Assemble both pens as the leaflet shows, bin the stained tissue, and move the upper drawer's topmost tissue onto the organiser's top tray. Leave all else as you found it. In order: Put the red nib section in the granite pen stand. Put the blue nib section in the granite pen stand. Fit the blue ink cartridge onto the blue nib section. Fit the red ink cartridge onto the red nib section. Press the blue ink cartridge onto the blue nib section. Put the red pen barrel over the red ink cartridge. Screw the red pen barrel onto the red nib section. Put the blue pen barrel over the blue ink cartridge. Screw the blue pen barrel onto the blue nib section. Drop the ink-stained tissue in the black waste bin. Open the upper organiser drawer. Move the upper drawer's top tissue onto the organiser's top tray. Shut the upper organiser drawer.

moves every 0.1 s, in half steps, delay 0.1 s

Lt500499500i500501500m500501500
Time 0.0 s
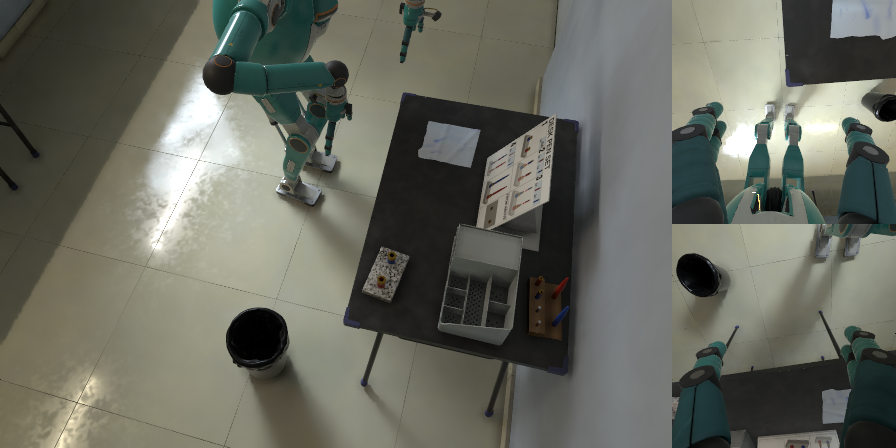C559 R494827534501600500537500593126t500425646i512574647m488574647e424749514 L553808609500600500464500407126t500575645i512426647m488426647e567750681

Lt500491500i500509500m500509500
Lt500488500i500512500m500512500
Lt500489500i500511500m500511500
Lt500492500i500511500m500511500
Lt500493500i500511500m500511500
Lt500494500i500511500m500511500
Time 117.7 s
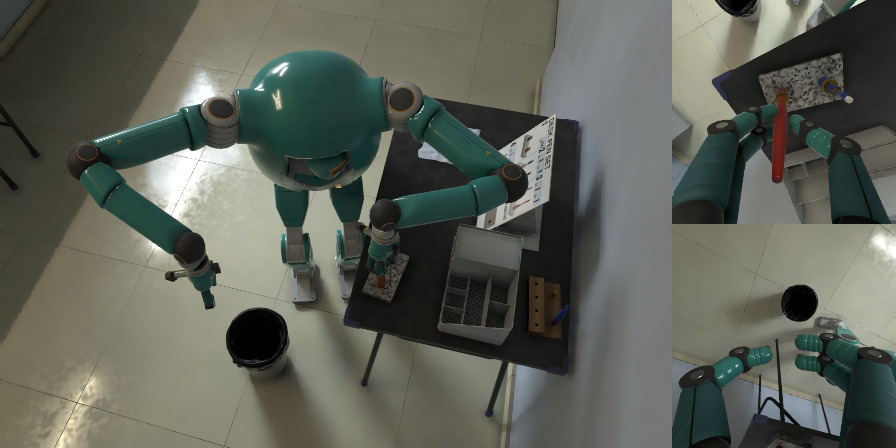C559 R412832407500600500479500598021t500480629i512519630m488518630e355751450 L524829422503600497566500575008t500514645i512485648m488492645e593771445

Li500495499m500489501
Li500498499m500492501
Li500500499m500497500
Li500501500
Li500501500
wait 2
L500474500
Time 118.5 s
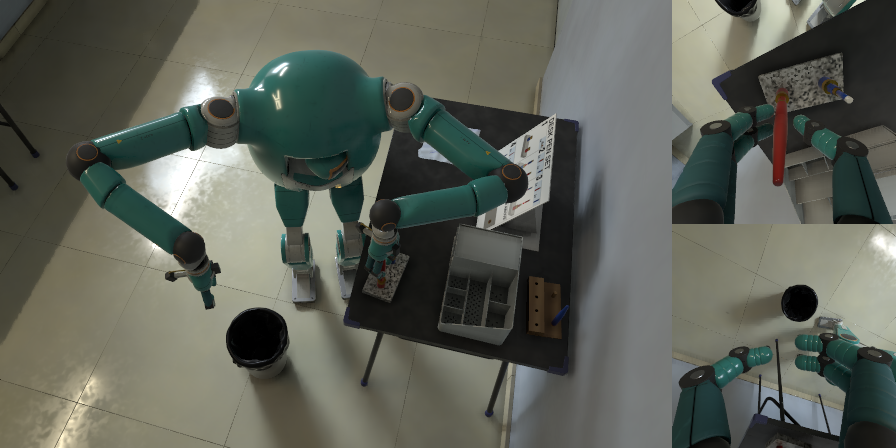C559 R412832407500600500479500598021t500480629i512519630m488518630e355751450 L524829422503600497566500575021t500519645i512481647m488482646e593771445

L500446500
L500424500
L506414498500496500500
L536426491500476500500
L569446483501456502500
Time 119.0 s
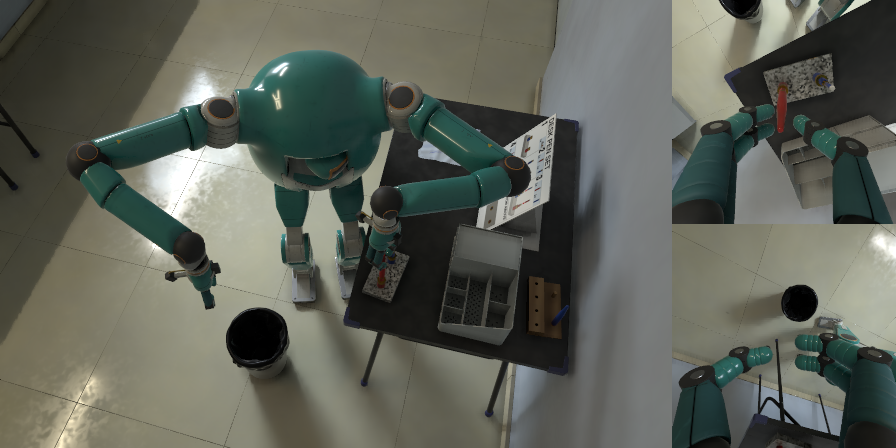C559 R412832407500600500479500598021t500480629i512519630m488518630e355751450 L525811422503600497563501577021t500519645i512482647m488482646e595761448

L589470476501446502500
L598488474501442502500e545482561
Re498504501 L599500473500442500500e543484563
L599504473500444500500
L601506475500444500500
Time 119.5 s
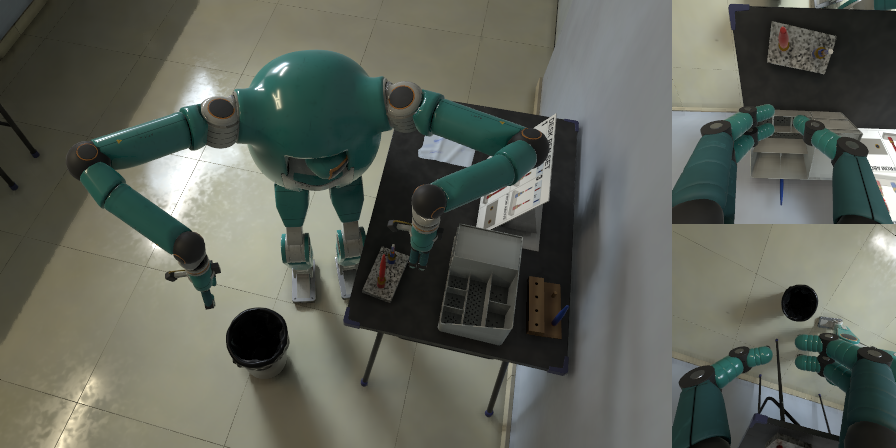C559 R412832407500600499479500598021t500480629i512519630m488518630e355751450 L548806416502600499521501598021t500519645i512482647m488482646e605757461

L602506473500444500500
L599512473500444500500
L599512473500444500500
L599512473500444500500
L599514476500444500500
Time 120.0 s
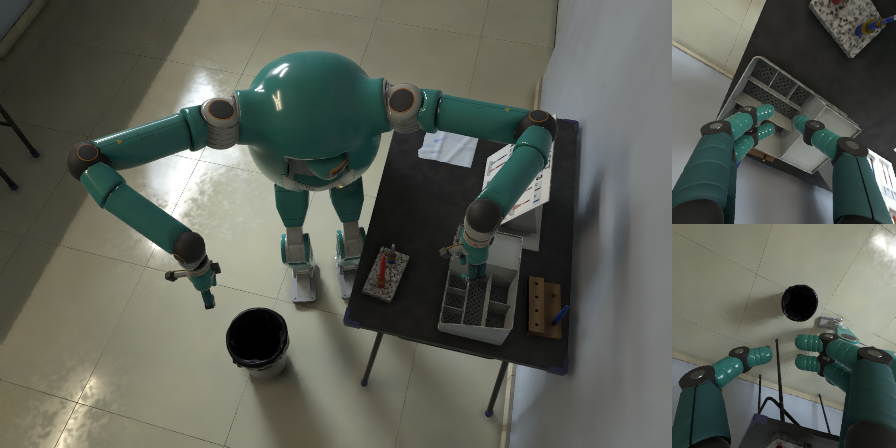C559 R412832407500600500479500598021t500480629i512519630m488518630e355751450 L576808409502600501469500595021t500519645i512482647m488482646e611757473

L599516476497444500500e505494516
L598518474497444500500
L599518473499442498500
L599522473500444500500
L597520473498444501500
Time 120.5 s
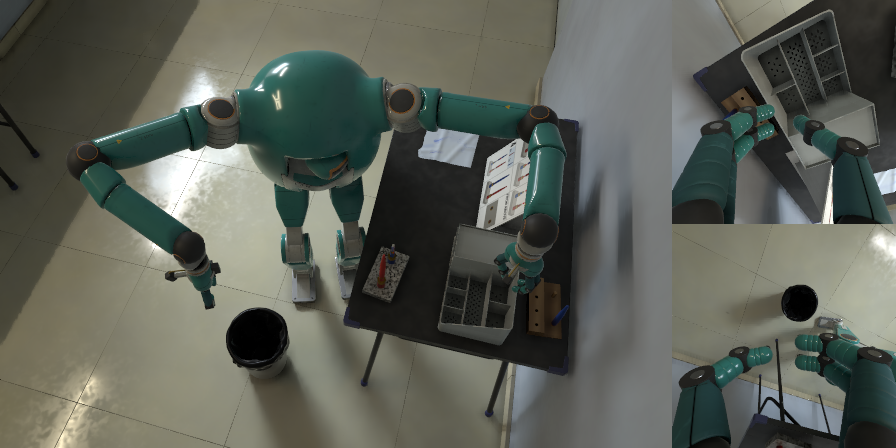C559 R412832407500600500479500598021t500480629i512519630m488518630e355751450 L606813402500600501421500561021t500519645i512482647m488482646e612758475

L597524473499444498500
L595526474499450498500
L591530475499458498500
L572530480499474498500
L548528486
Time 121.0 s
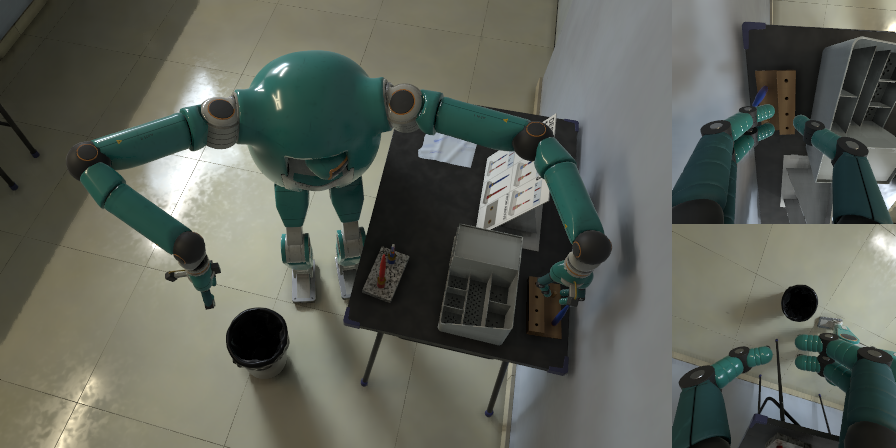C559 R412832407500600500479500598021t500480629i512519630m488518630e355751450 L630819396499600500402499522021t500519645i512482647m488482646e610763468

L525516493
hold
hold
hold
L500526500
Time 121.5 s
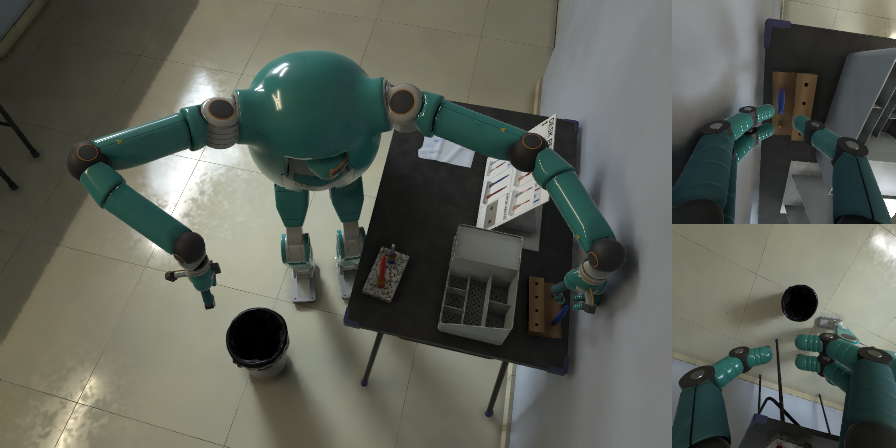C559 R412832407500600500479500598021t500480629i512519630m488518630e355751450 L636823395500600500402500518021t500519645i512482647m488482646e608765463

L502552499
L500566497
L499566498
L500556500
L500544500
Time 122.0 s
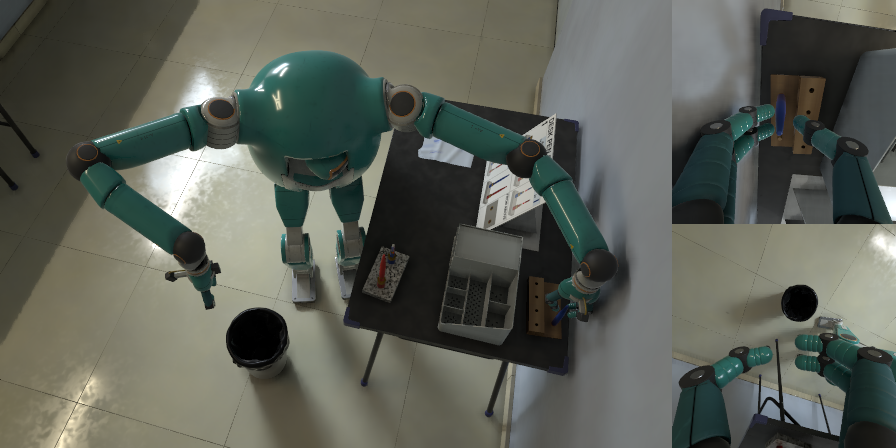C559 R412832407500600500479500598021t500480629i512519630m488518630e355751450 L637836394500600500402500518021t500519645i512482647m488482646e607771463

L499534498
L500528500
L500516500
hold
hold
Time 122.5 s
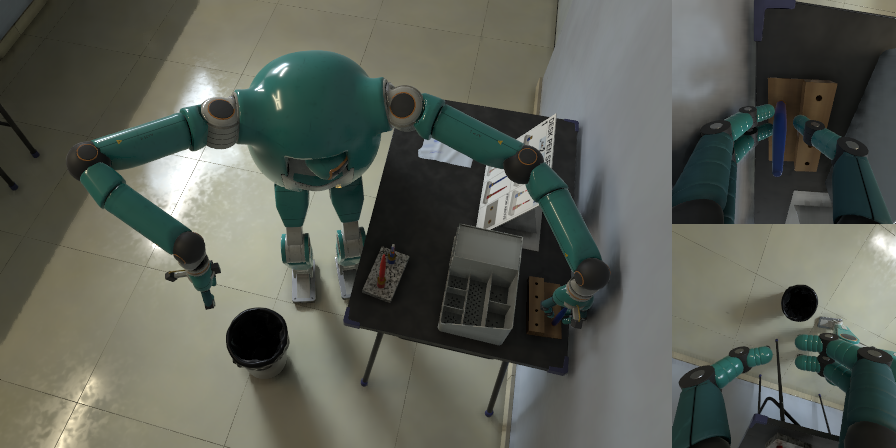C559 R412832407500600500479500598021t500480629i512519630m488518630e355751450 L636845394500600500402500518021t500519645i512482647m488482646e607775462

hold
Lt500495500i500505500m500504500
hold
Lt500495500i500506500m500504500
Lt500495500i500506500m500504500
Lt500495500i500506500m500504500
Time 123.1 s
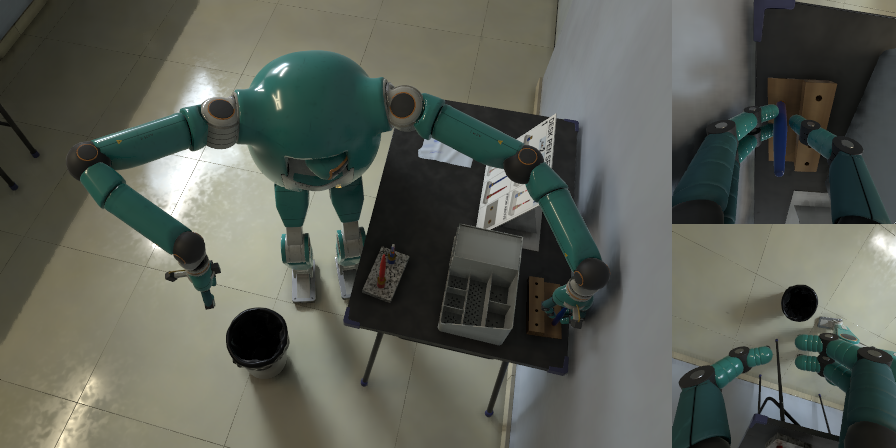C559 R412832407500600500479500598021t500480629i512519630m488518630e355751450 L636844394500600500402500518011t500514645i512487647m488486646e607775462

Lt500495500i500506500m500504500
Lt500499499i500502499m500501500
Lt500496498i500503498m500503499
Lt500494497i500505497m500505498
hold
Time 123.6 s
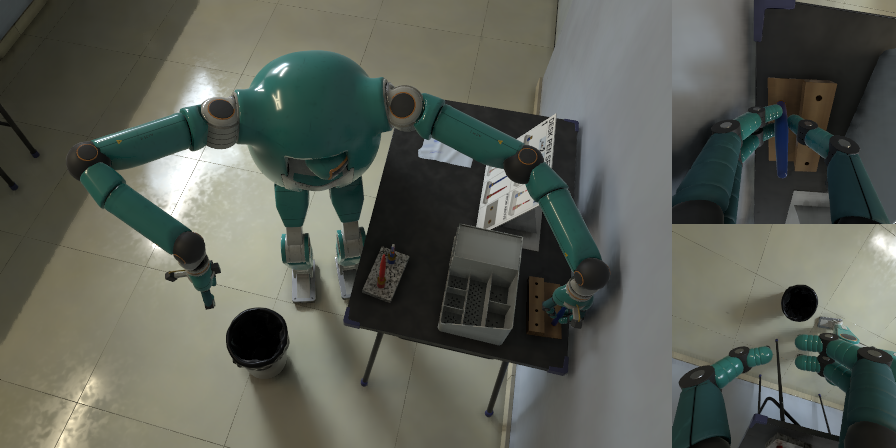C559 R412832407500600500479500598021t500480629i512519630m488518630e355751450 L637844394500600500402500518006t500512645i512490647m488488647e607775462

Lt500493497
hold
Lm500505498
Lt500494498
hold
L500492500
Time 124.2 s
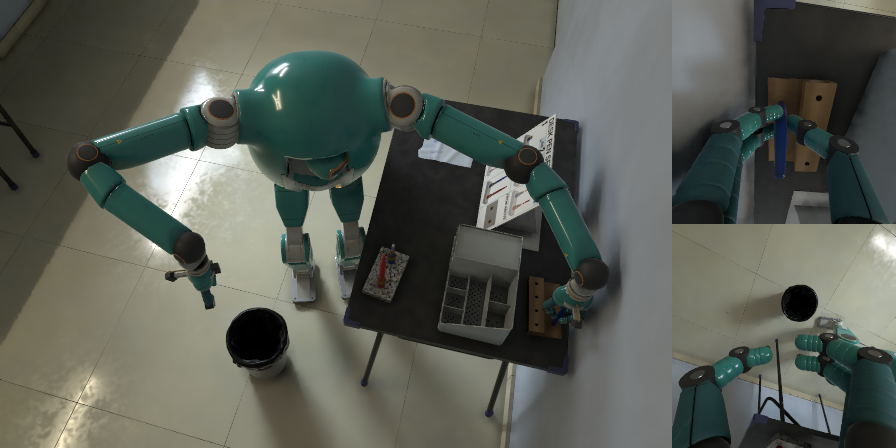C559 R412832407500600500479500598021t500480629i512519630m488518630e355751450 L637844394500600500402500518005t500511645i512491646m488488646e607775462

L500476500
L502462499
L500460500
L500472500
hold
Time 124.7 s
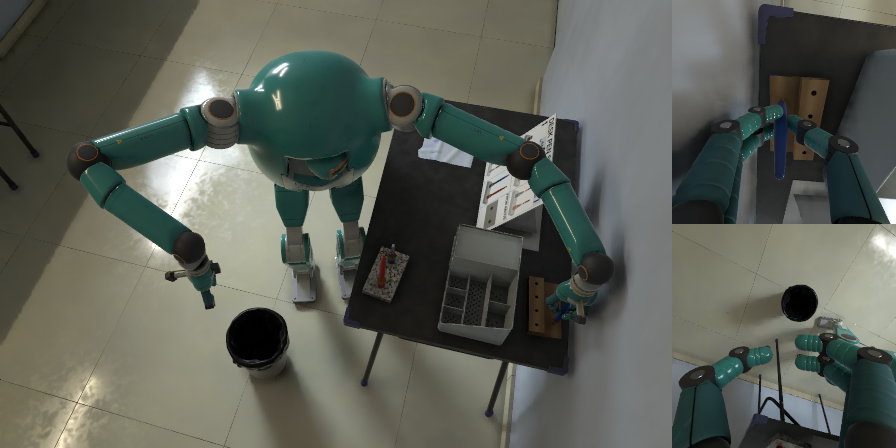C559 R412832407500600500479500598021t500480629i512519630m488518630e355751450 L636837394500600500402500518005t500511645i512491646m488488646e607772462

L500498500
hold
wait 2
L494474502500480500500
L485448507500458500500
L464432516500440500500
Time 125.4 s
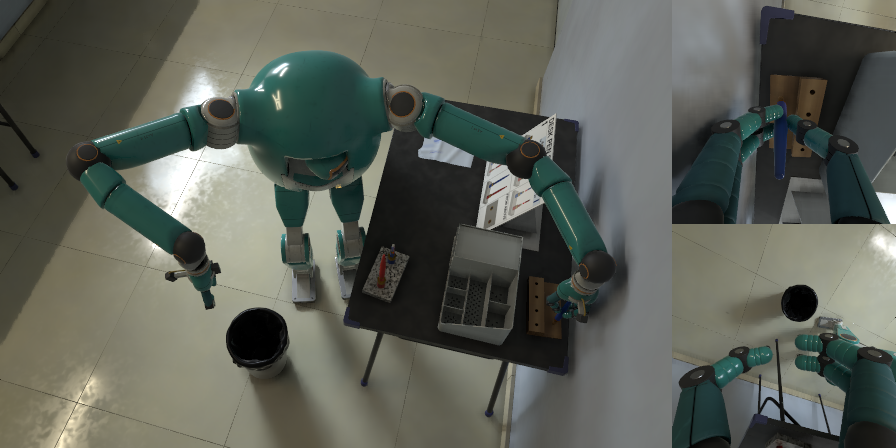C559 R412832407500600500479500598021t500480629i512519630m488518630e355751450 L636834394500600500401500512005t500511645i512491646m488488646e608770463

L442430527500428500500
L427438534500422500500e522452552
Re498504501 L418448539501418502500e517454546
L412460538501418502500
L409470541501420502500
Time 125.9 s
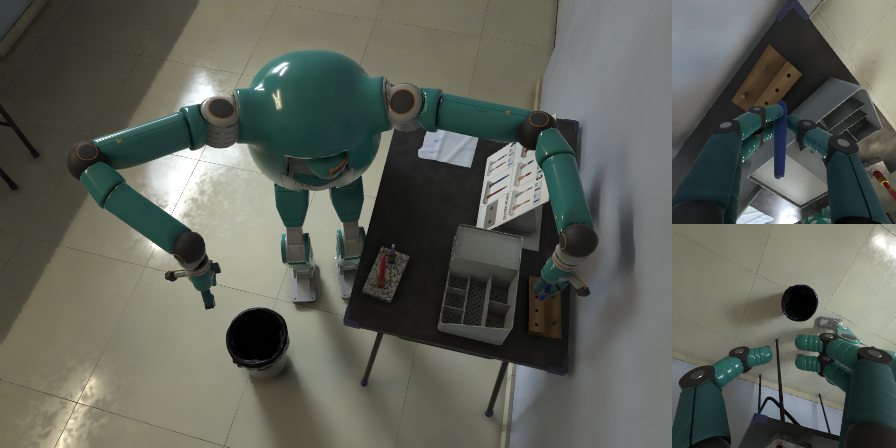C559 R412832407500600499479501598021t500480629i512519630m488518630e355751450 L620817401501600499414500448005t500511645i512491646m488488646e613758476

L409470541501420502500
L408476542501420502500
L405482542500420503500
L406486540500420503500
L405488542501418502500i500503499
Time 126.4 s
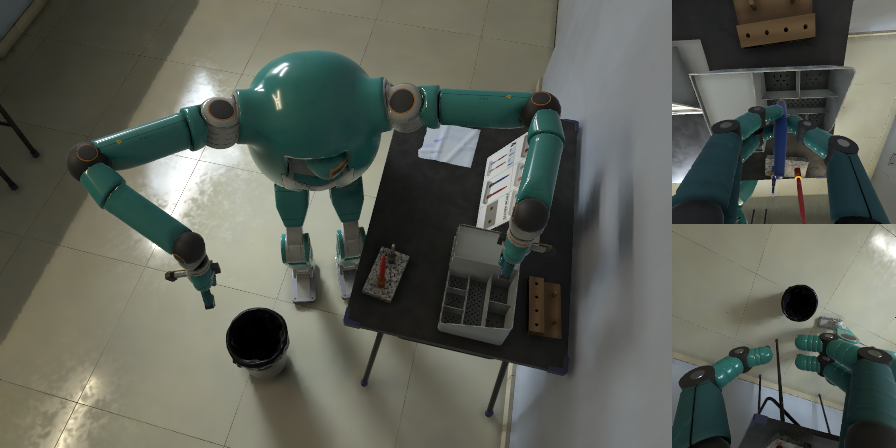C559 R412832407500600500479500598021t500480629i512519630m488518630e355751450 L592810414501600499480499402005t500511645i512491646m488488646e615752485

L405490542501418502500
L405494542501420502500
L405496542501420502500
L406500540501420502500
L405504542501418502500e488498463
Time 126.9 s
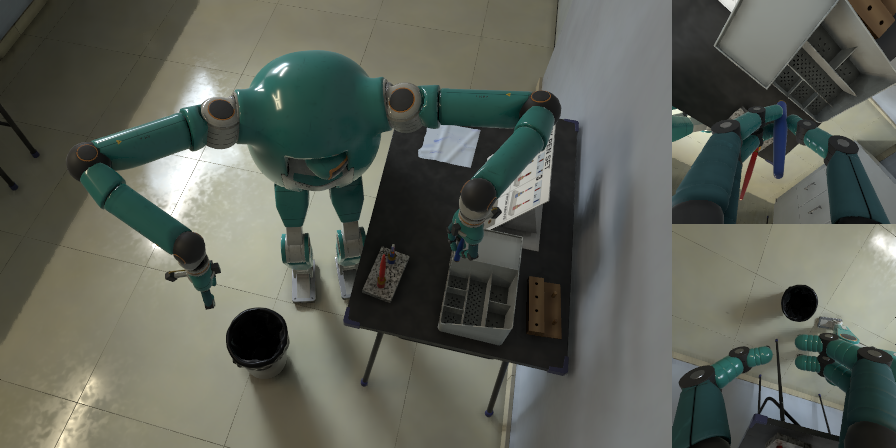C559 R412832407500600500479500598021t500480629i512519630m488518630e355751450 L568808424501600499546499411005t500511645i512490646m488488646e614752482

L406508543501418502500
L408512542501422502500
L409520541501428502500
L414526537500440500500
L436532529500464500500
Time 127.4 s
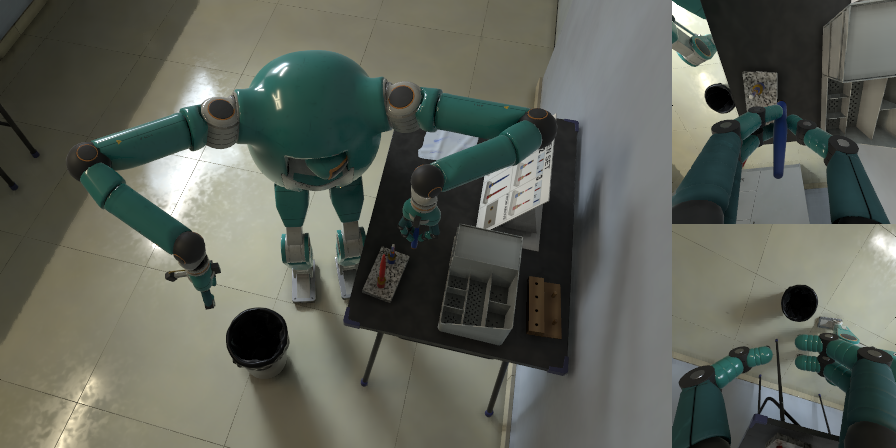C559 R412832407500600500479500598021t500480629i512519630m488518630e355751450 L543811435500600500593500464005t500511645i512490646m488488646e609753468

L458534519
L480522511
hold
L500500500m500506497
hold
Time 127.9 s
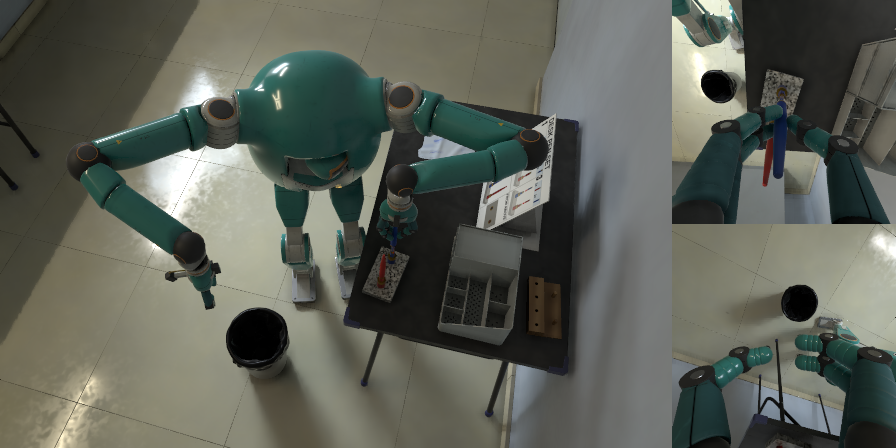C559 R412832407500600500479500598021t500480629i512519630m488518630e355751450 L532817439501600500598499479005t500511645i512490647m488488646e604757459

hold
L501504502t500496499i500502500m500504499
L503510503498498501500
L501520502t500496498
L500528500m500505498
